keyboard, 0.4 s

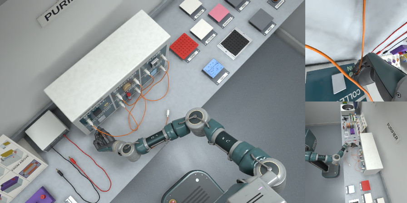R -245 1414 260, -62 8 78, -48 75 -46, 1, tips 14 31 125, 21 52 125, 5 42 118, -10 40 66, -22 39 60. Base. Camera 1483, 1 96 28, 100 -1 0

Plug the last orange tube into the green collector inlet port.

> x1 thumb 3 14 -3 index 0 0 1 middle 4 6 1
